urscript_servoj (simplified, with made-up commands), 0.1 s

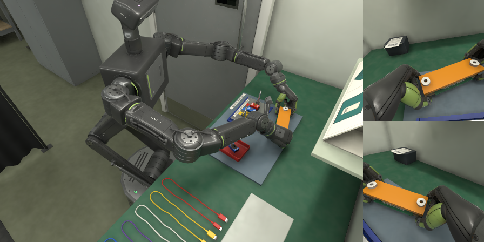R joints 83 21 -93 70 -120 43 -102, 661 -10 33, 5 47 -88, 99 -10 0, 24, tips 15 20 125, 15 75 126, 6 44 74, -10 40 66, -22 39 59. L joints 71 32 -67 60 83 -49 23, 677 154 33, -5 -46 -89, -99 11 0, 25, tips 15 -19 125, 15 -74 126, 6 -44 74, -10 -40 66, -21 -39 60. Torso joints 339. Base. Camera 490 -731 804, -25 65 -72, 95 32 -4
right: servoj([1.4460, 0.3658, -1.6172, 1.2302, -2.0859, 0.7471, -1.7833])
right: rq_move(191)
right: set_thumb([0.015, 0.020, 0.125])
right: set_index([0.015, 0.075, 0.126])
right: set_middle([0.006, 0.044, 0.074])
right: set_ring([-0.010, 0.040, 0.066])
right: set_little([-0.022, 0.039, 0.059])
left: servoj([1.2464, 0.5568, -1.1760, 1.0432, 1.4466, -0.8559, 0.3992])
left: rq_move(189)
left: set_thumb([0.015, -0.019, 0.125])
left: set_index([0.015, -0.074, 0.126])
left: set_middle([0.006, -0.044, 0.074])
left: set_ring([-0.010, -0.040, 0.066])
left: set_little([-0.021, -0.039, 0.060])
set_torso([0.339])
set_base([0.000, 0.000, 0.0000])

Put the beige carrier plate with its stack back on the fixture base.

right: servoj([1.4441, 0.3643, -1.6183, 1.2285, -2.0879, 0.7466, -1.7823])
right: rq_move(229)
right: set_thumb([0.015, 0.024, 0.124])
right: set_index([0.016, 0.066, 0.124])
right: set_middle([0.006, 0.044, 0.072])
right: set_ring([-0.010, 0.040, 0.065])
right: set_little([-0.021, 0.039, 0.059])
left: servoj([1.2468, 0.5523, -1.1759, 1.0367, 1.4464, -0.8547, 0.3968])
left: rq_move(199)
left: set_thumb([0.015, -0.022, 0.124])
left: set_index([0.016, -0.066, 0.124])
left: set_middle([0.006, -0.044, 0.073])
left: set_ring([-0.010, -0.040, 0.064])
left: set_little([-0.021, -0.039, 0.059])
set_base([0.000, 0.000, -0.0002])
